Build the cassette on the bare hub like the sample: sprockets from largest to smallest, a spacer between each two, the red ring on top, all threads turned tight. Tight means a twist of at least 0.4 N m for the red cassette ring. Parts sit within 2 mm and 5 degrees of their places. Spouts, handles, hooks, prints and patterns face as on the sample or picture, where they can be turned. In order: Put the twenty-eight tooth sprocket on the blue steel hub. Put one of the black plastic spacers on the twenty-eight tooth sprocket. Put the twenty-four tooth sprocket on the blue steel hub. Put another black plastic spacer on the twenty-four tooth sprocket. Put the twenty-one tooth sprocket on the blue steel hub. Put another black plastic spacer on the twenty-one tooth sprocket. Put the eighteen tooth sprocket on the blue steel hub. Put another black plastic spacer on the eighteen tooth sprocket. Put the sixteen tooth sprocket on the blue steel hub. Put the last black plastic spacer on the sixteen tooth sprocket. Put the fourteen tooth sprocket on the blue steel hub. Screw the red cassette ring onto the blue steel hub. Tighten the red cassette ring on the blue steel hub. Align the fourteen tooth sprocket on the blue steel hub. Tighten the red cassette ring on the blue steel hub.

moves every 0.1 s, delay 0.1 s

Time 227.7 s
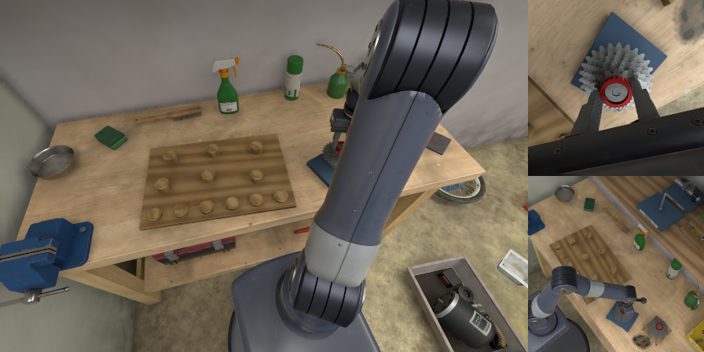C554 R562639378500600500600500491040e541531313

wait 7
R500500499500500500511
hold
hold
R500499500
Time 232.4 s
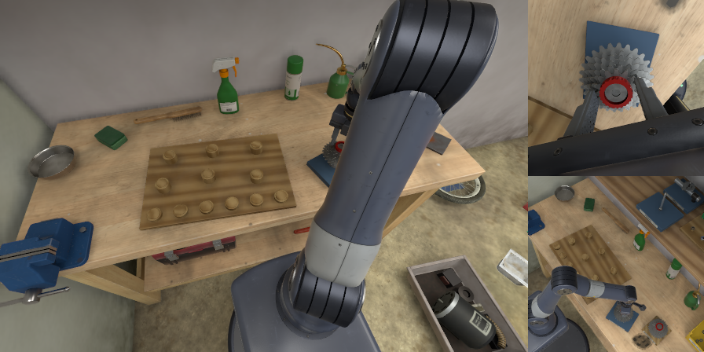C554 R562639378500600500586500449051e541531313

hold
hold
hold
hold
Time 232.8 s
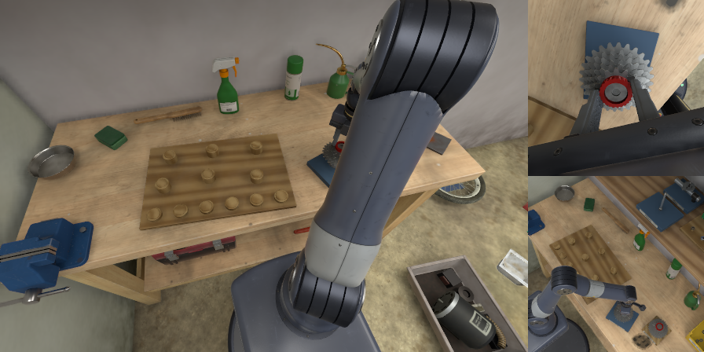C554 R562639378500600500586500449040e541531313

hold
R501500499500521500500
R501500499500543500500
R501500499500552500500
R501500499500552500500
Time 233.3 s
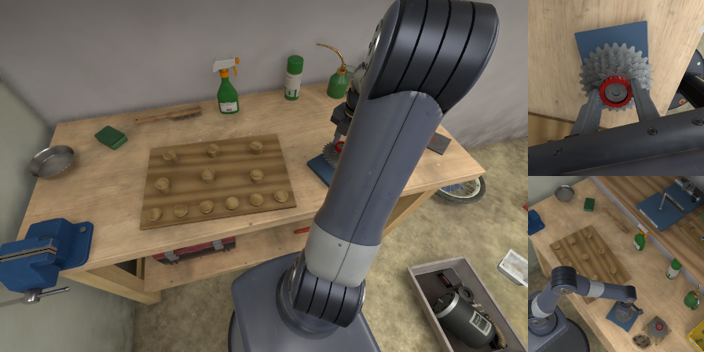C554 R562639378500600500551500414040e541531313

R500500499500553500500
R500500499500554501500
R501500499500553501500
R501500500500552501500
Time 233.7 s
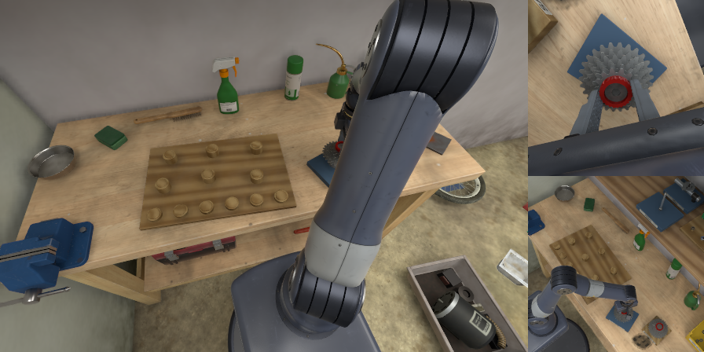C554 R562639378501600500476500403040e541531313

R501500500500553501500
R501500500500553501500
R501500500501552501500
R501500500501552501500
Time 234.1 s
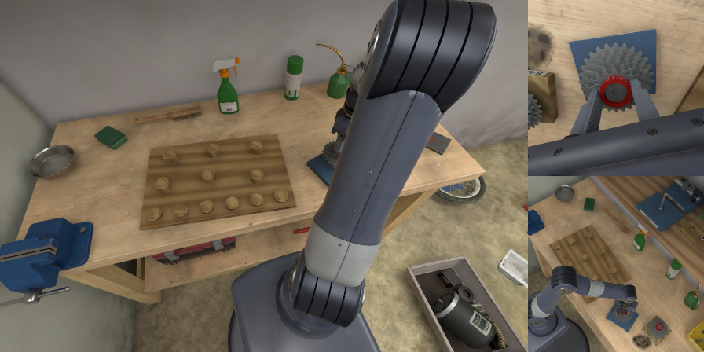C554 R562639378501600499414501448040e541531313

R501500500501552501500
R501500500501552501500
R501500500501552501500
R501500500501552500500
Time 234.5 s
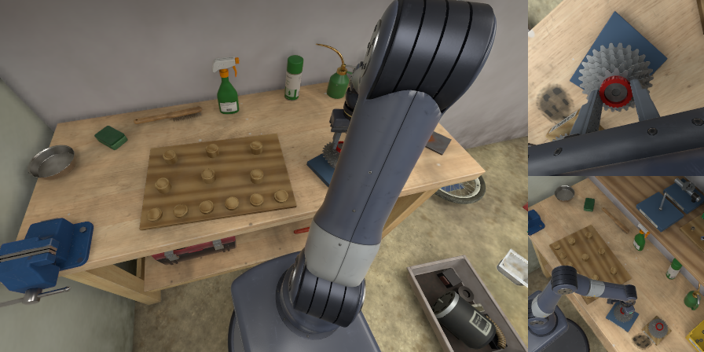C554 R562639378501600499403501523040e541531314

R501500500501553500500
R501500500501553500500
R501500499501552500500
R501500499501553500500
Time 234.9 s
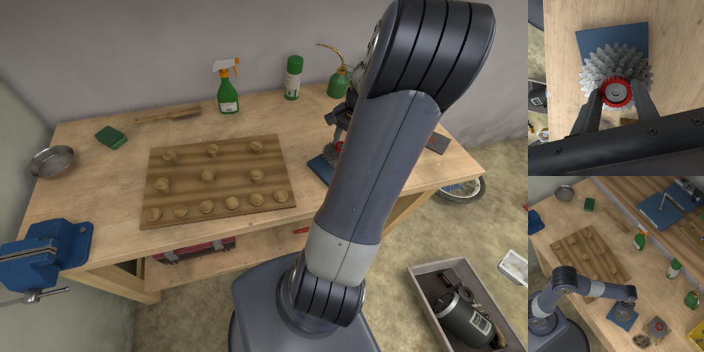C554 R562639378500600499446501584040e541531314

R501500499501553500500
R501500499501552500500
R501500499501553500500
R501500499501552500500
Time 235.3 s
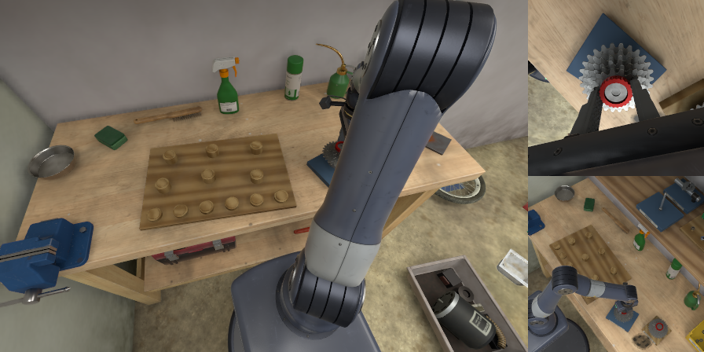C554 R562639378500600499522501597040e541531314

R501500499501552500500
R501500499501553499500
R501500499501552499500
R501500499501553500500
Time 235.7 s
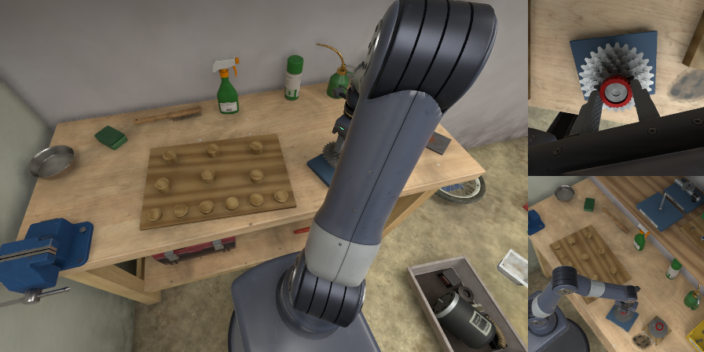C554 R562639378500600499584501554040e541531313

R501500499500553500500
R501500499500549499500
R501500499500531499500
hold
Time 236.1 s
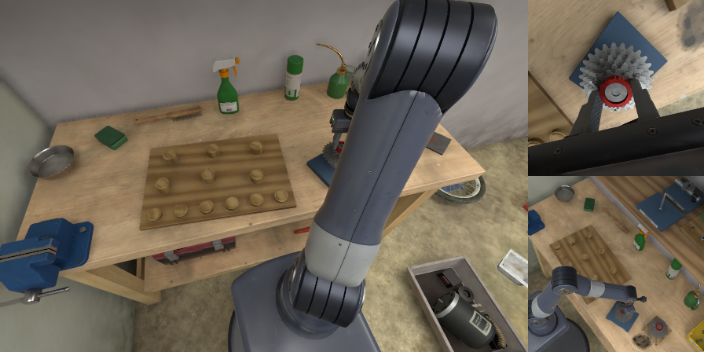C554 R562639378500600500600500492040e541531313

hold
R501500499500500499500
hold
R501500499500500499511
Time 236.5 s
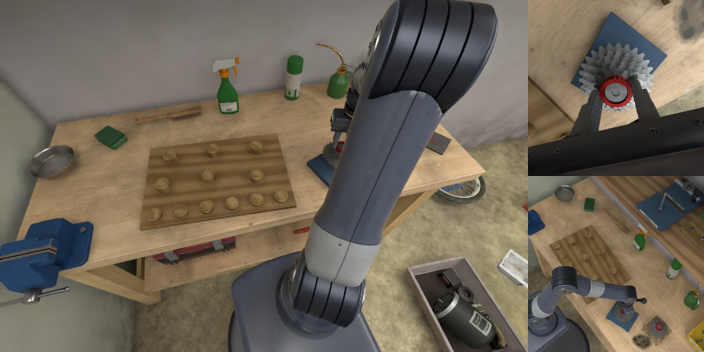C554 R562639378500600500600500490040e541531313

hold
hold
R500499500500499500500
R499499500500496500500
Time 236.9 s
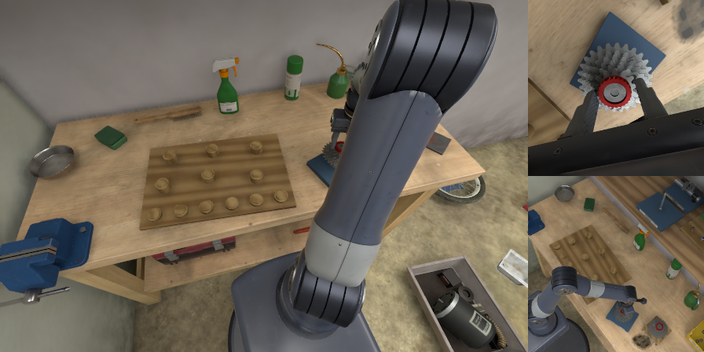C554 R562639378500600500600500491051e541531313

R500500500500478500500
R500500500500459499500
R500500500501450499500
R500499499500448500500
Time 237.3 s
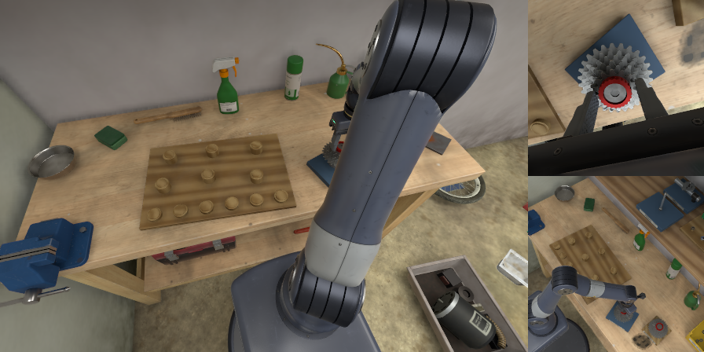C554 R562639379501600500592499540051e541531313

R501499499500448500500
R500500499500448500500
R500500499500448500500
R500499500500449500500
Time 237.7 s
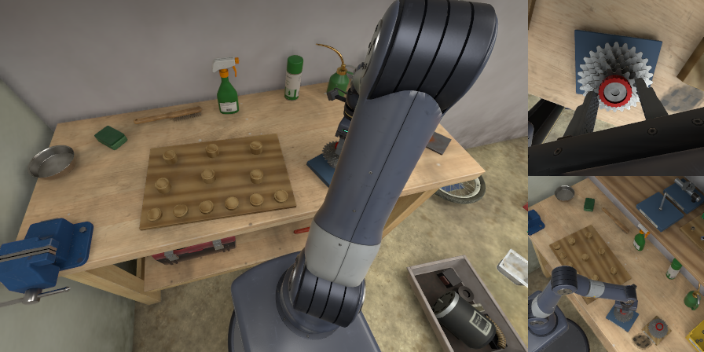C554 R562639378500600500537500593051e541531313

R500499500500448500500
R500500499500447499500
R500500499500447499500
R500499500500448500500
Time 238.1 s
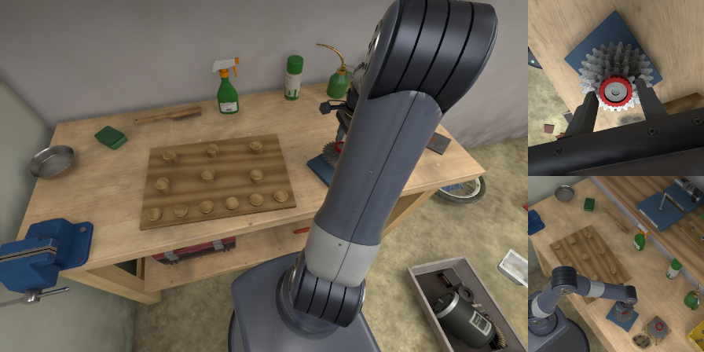C554 R562639378501600500461500592051e541531313

R500499500500448500500
R500500499500448500500
R500500499500448499500
R500500499500447499500
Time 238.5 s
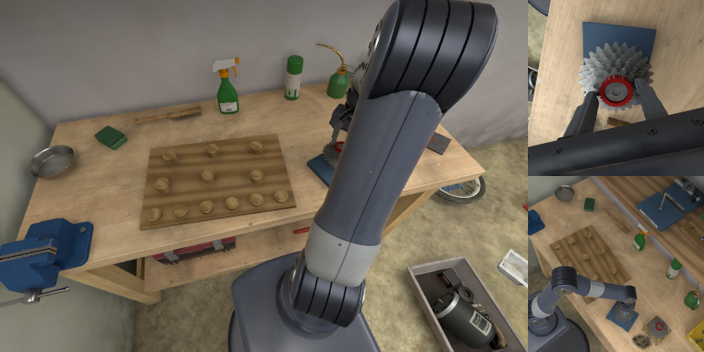C554 R562639378500600500408500539051e541531313

R500499500500448500500
R500499500500448500500
R500500500500447499500
R500500499500448499500
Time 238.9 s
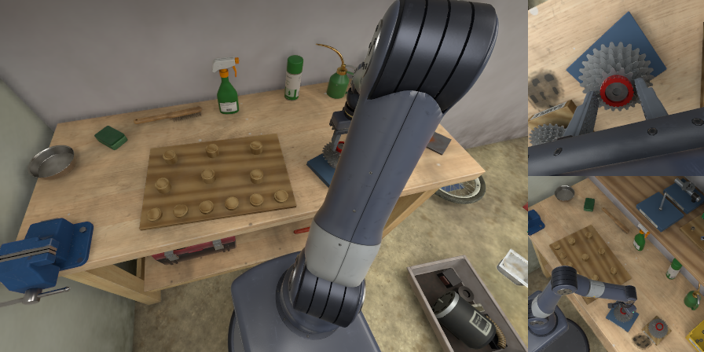C554 R562639378500600500407500463051e541531313

R500500499500448500500
R500499499500448500500
R500499500500448499500
R500499500500448499500
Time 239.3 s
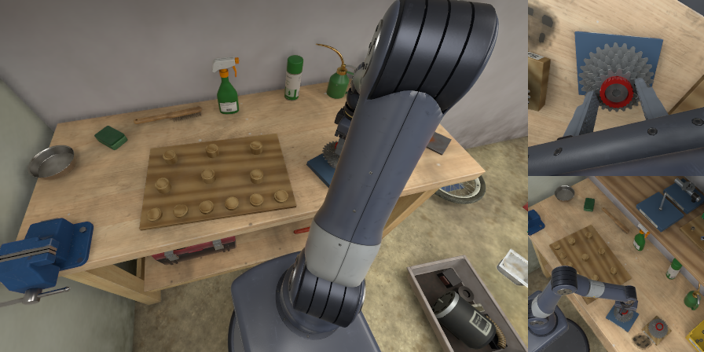C554 R562639378500600500460500408051e541531313

R500500499500448500500
R500500499500448500500
R500500499500448499500
R500500500500447499500
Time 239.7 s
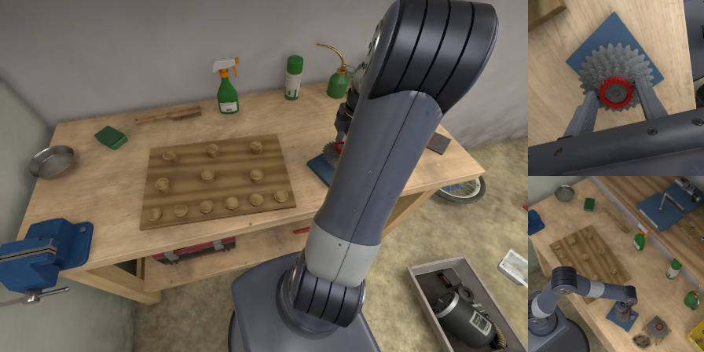C554 R562639378500600500535500406051e541531313

R500499500500448500500
R500499500500452500500
R500499499500469500500
R500500499
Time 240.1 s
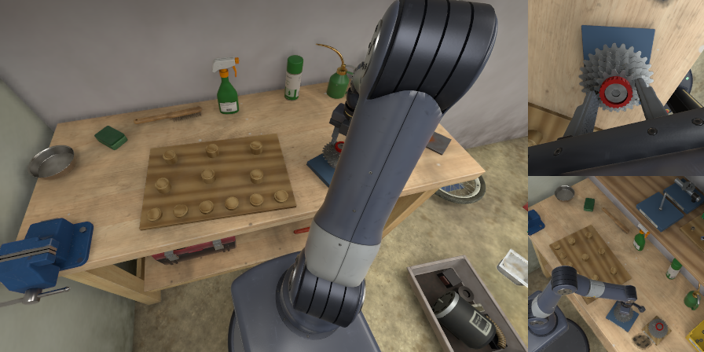C554 R562639378500600500585500447051e541531313

hold
R500500500500500500500
R500499500500500500479
hold
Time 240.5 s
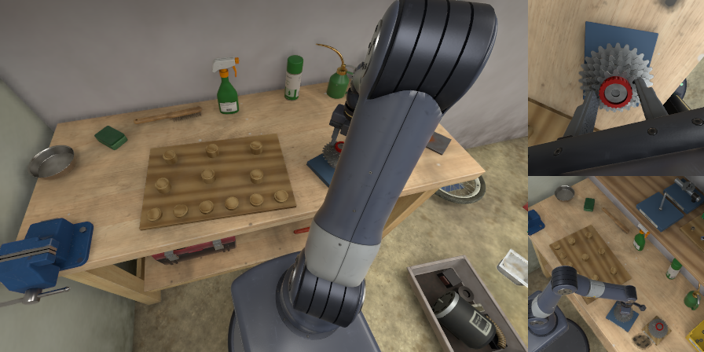C554 R562639378500600500586500448046e541531313

hold
hold
hold
hold
R500500499500521500500
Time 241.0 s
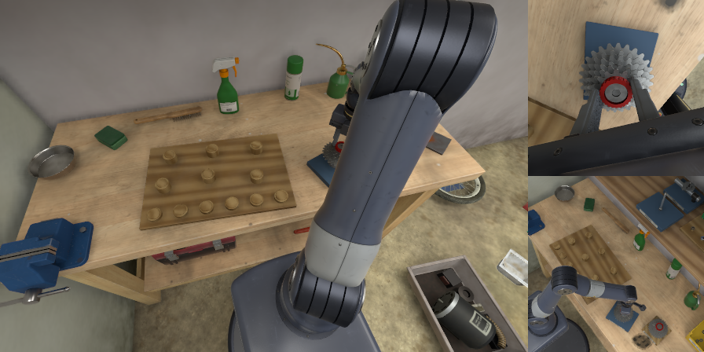C554 R562639378500600500585500448040e541531313

R500500499500543500500
R500500499500552500500
R500500499500552500500
R500500499500553500500
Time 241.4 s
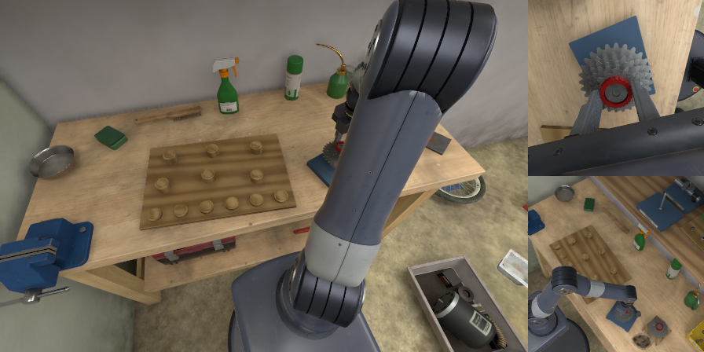C554 R562639378500600500532500405040e541531313

R500500500500552500500
R500500500501552501500
R500500500501552501500
R500500500501552500500
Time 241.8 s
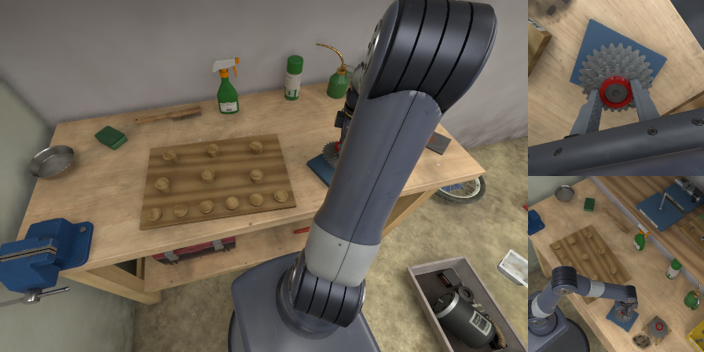C554 R562639378500600499456500410040e541531314

R500500500501552500500
R500500500501552500500
R500500501501553500500
R501500501501553500500
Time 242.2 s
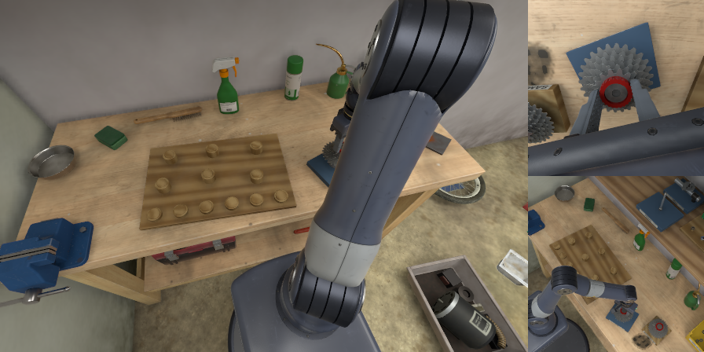C554 R562639378500600499406500466040e541531314

R501500501501552500500
R501500501501552500500
R501500501501552500500
R501500501501552500500
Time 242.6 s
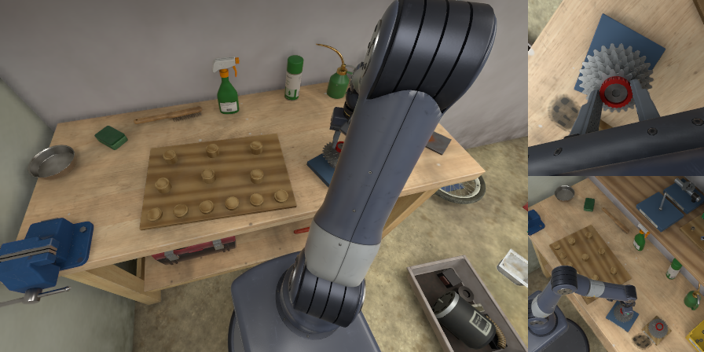C554 R562639378500600499409501542040e541531314

R501500501501552500500
R502500501501553500500
R502500500501552500500
R502500500501552500500
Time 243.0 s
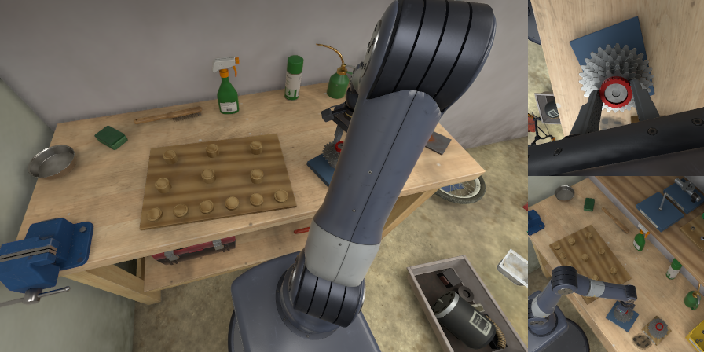C554 R562639378500600499464501593040e541531314

R502500500501552500500
R502500500501552500500
R502500500501552500500
R502500500501552500500
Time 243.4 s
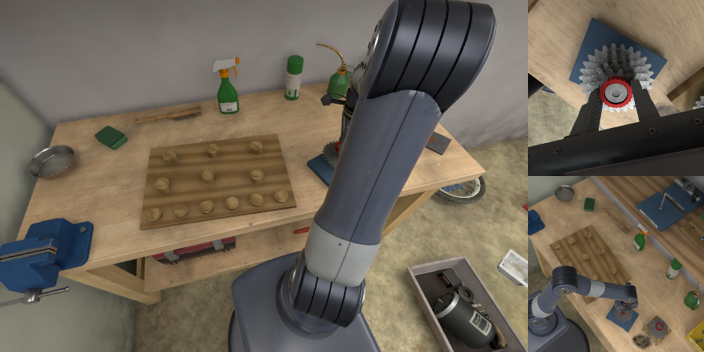C554 R562639378500600499539501592040e541531314

R502500499501553500500
R502500499501552500500
R502500499501551500500
R500500499500493500500
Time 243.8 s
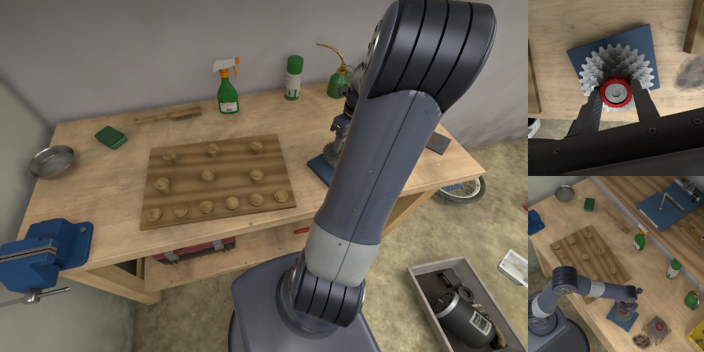C554 R562639378500600499592500540040e541531314

R500499499500474500500
hold
hold
hold
R501500499500499500511
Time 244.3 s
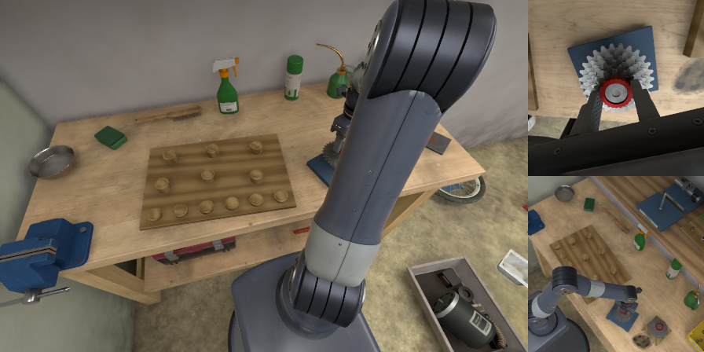C554 R562639378500600499581501559040e541531314

hold
hold
hold
R499499500500497500500
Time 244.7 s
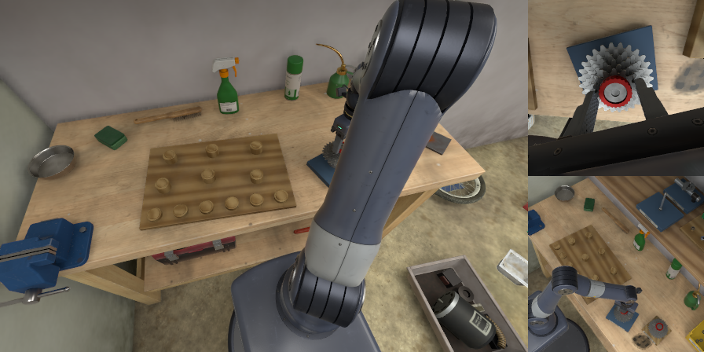C554 R562640378500600499580501560051e541531314

R500499500500480500500
R501499499501460500500
R501500499501450500500
R500500499501447499500
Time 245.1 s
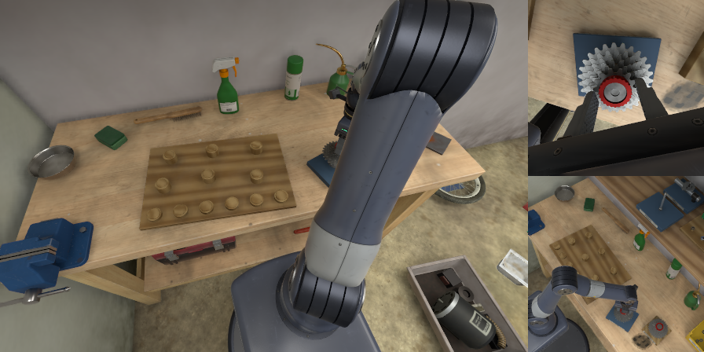C554 R562639378500600500543500591051e541531313

R500500500500448499500
R500499499500448500500
R500499499500447500500
R500499499500450500500
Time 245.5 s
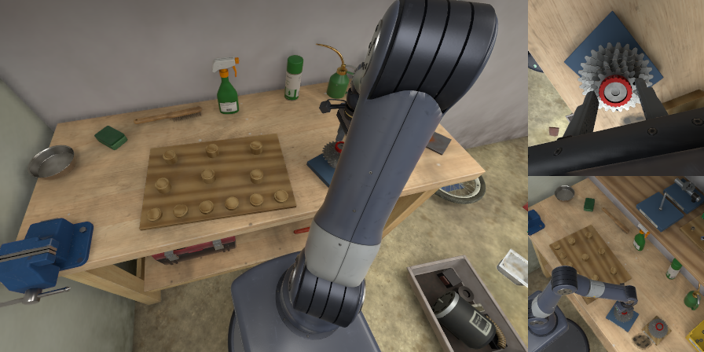C554 R562639378500600500466500594051e541531313

R500500500500467500500
R500500500500487500500
hold
hold
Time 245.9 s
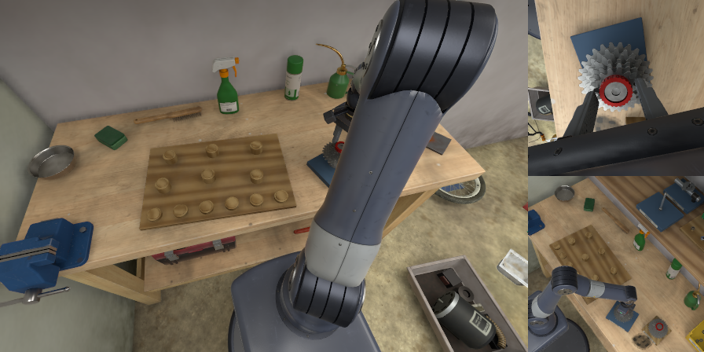C554 R562639378500600500440500580051e541531313

R500500499500500500479
hold
hold
hold
hold
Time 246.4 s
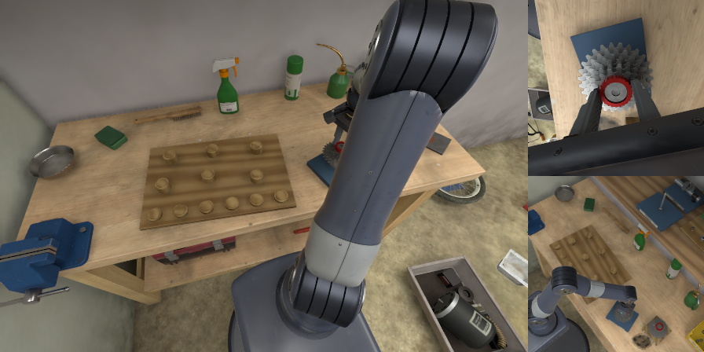C554 R562639378500600500440500580040e541531313

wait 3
R501500499500508500500
R501501499500515500500
R501501500500518500500
R501501500500519500500
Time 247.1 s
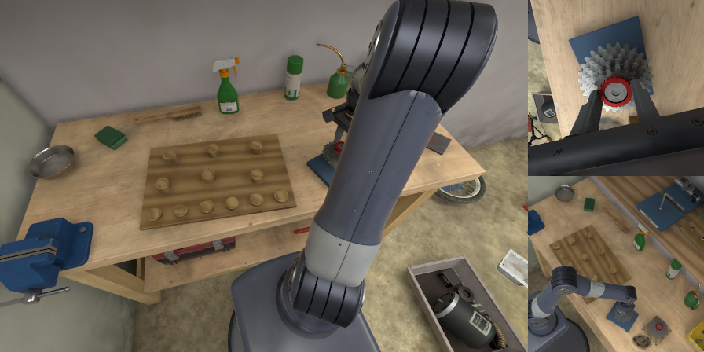C554 R562639378500600500451500587040e541531313

R501501500500519500500
R501501500500519500500
R501501500500519500500
R501501500500519500500
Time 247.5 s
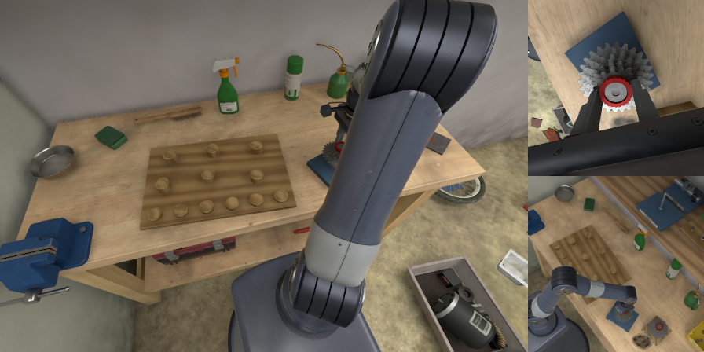C554 R562639378500600500475500597040e541531314

R501501500500520500500
R501501500500520500500
R501501500500520500500
R501501500500518500500
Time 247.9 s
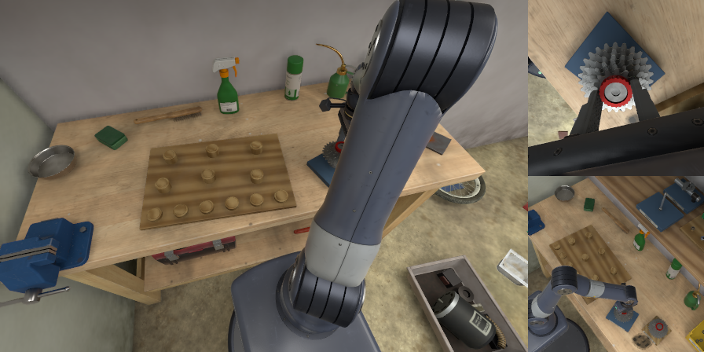C554 R562639378500600500500500600040e541531314

R501501500500512500500
hold
hold
R501500500500503500514
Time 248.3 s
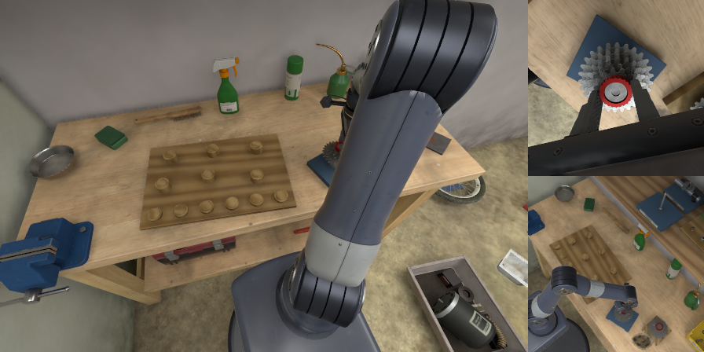C554 R562640378500600500512500599040e541531314

R501498500
R500493500
R500486499
R500475499
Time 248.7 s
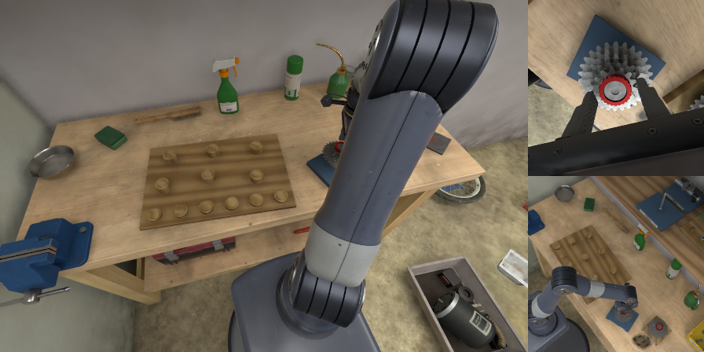C554 R562638378500600500514500599054e540530312

R500466499
R500463499
R500465499
R500472500
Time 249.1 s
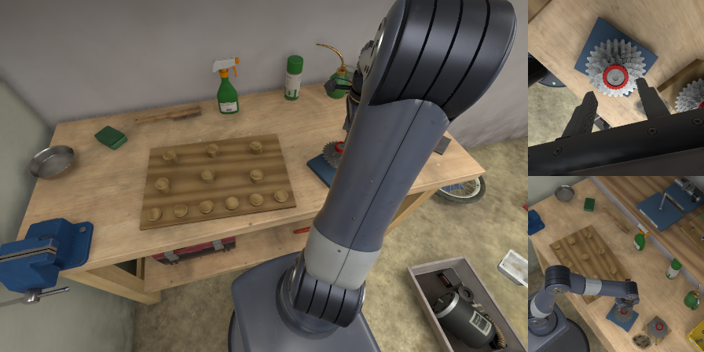C554 R562624378500600500514500599054e538527305

R500481500
R500491500
hold
R500500499
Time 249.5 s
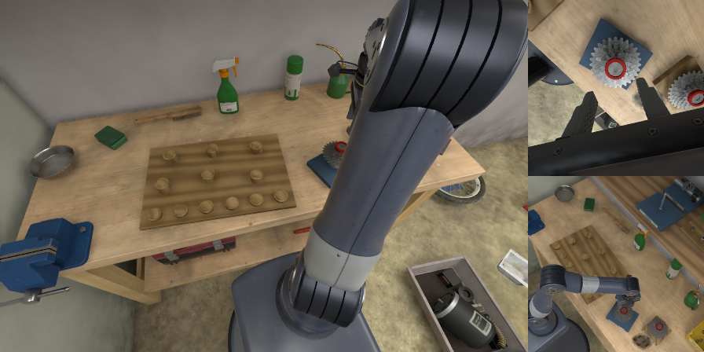C554 R562617378500600500515500599054e538527304

hold
R500501499
R500509500
R500520500
R500532500500501500500
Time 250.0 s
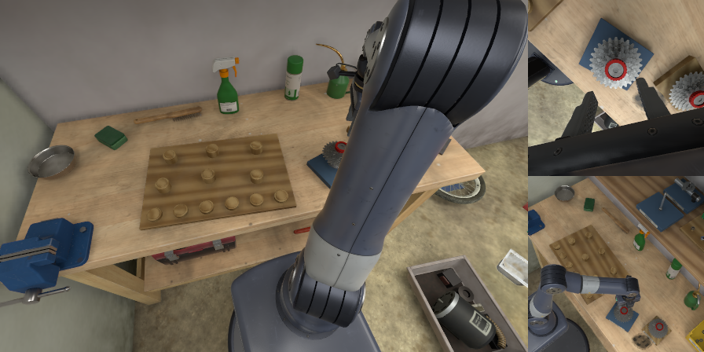C554 R562621378500600500514500599054e538527305

R500539500
R500535500
R500525500
R500518500
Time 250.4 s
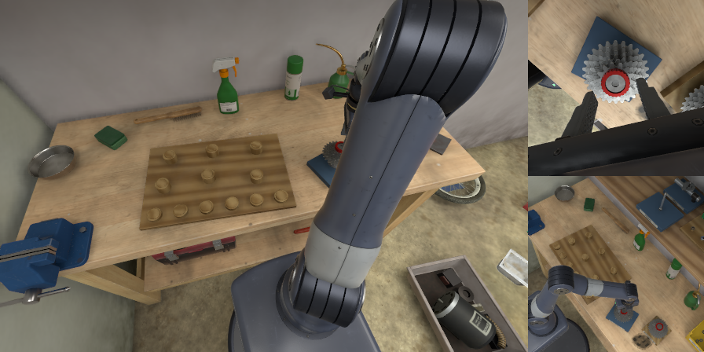C554 R562635378500600500515500599054e540530311

R500515499
R500509499
hold
hold
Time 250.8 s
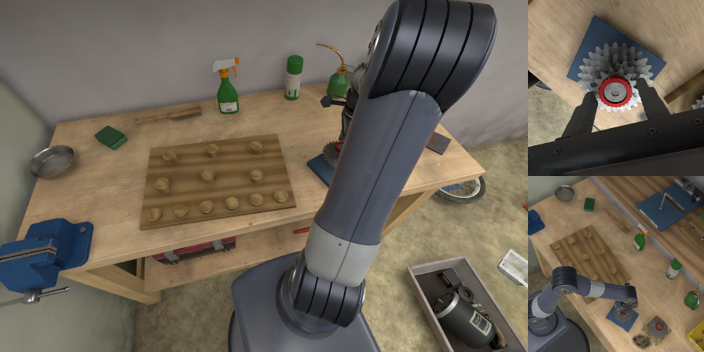C554 R562640378500600500515500599054e541531314

R500499499500501500476
hold
hold
hold
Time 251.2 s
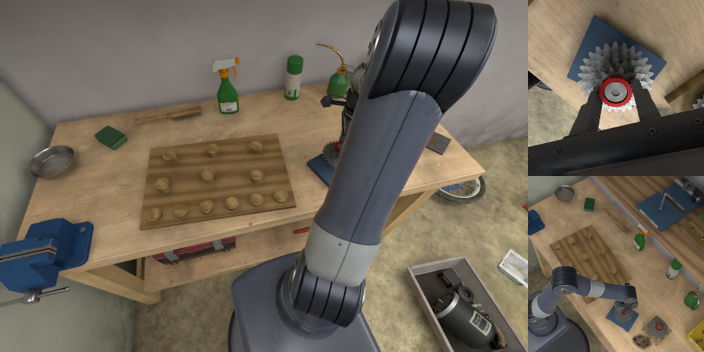C554 R562640378500600500516500599040e541531314

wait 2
R500501500
R500501500501498500500
R500502500501492500500
R500502500501484500500
R500502500501480500500
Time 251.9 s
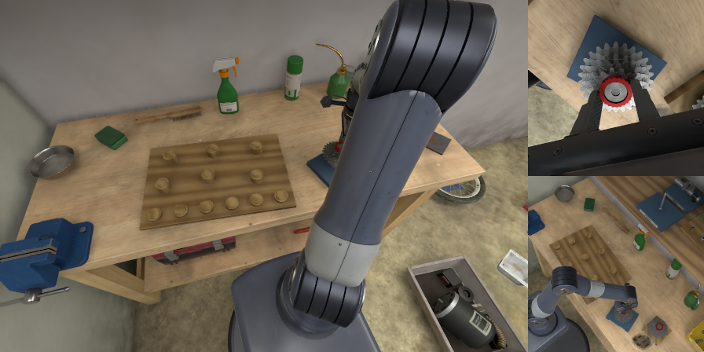C554 R562640378500600500510500599040e541531314

R500502500501479500500
R500502500501479500500
R500502500501479500500
R500502500501479500500
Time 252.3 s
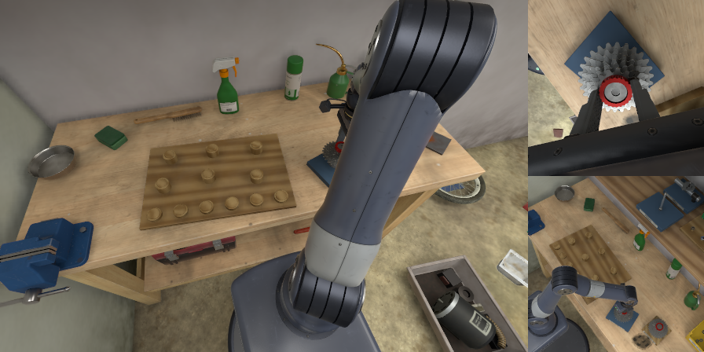C554 R562640378500600500482500598040e541531314

R500502500501479500500
R500502500501480500500
R500501500501480500500
R500501500501480500500
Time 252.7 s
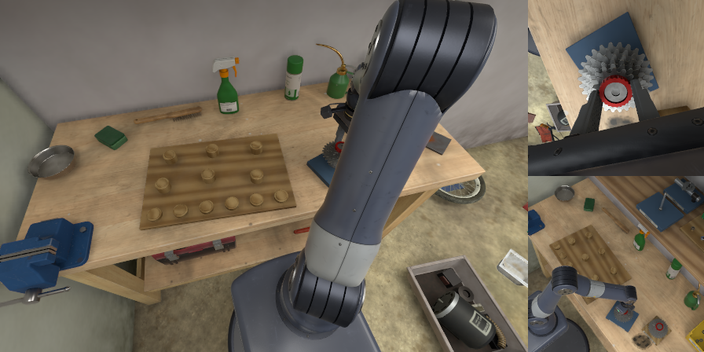C554 R562640378500600500456500590040e541531314

R500500499501480500500
R500499499501480500500
R500499499501478500500
R500499499501466500500
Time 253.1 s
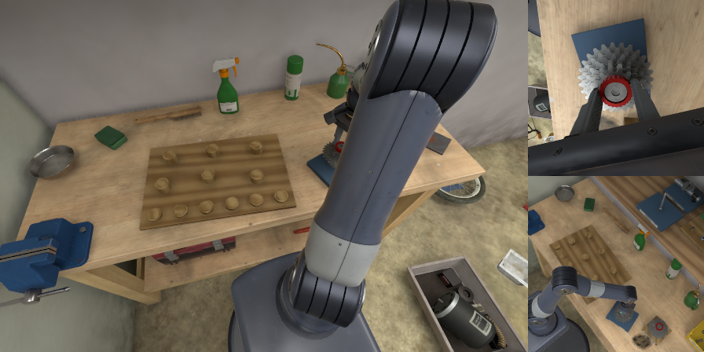C554 R562640378500600500432500573040e541531313

R500499499501452499500
R500499499501446499500
R500499499501446499500
R500499499501446499500
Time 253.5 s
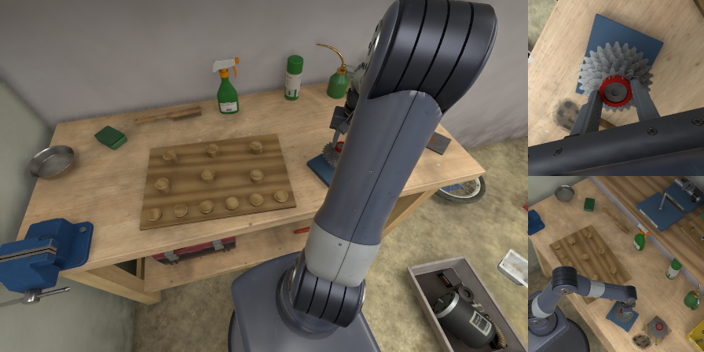C554 R562640378500600500401500514040e541531313

R501499499501449499500
R501499499501468499500
R501499499501488499500
hold
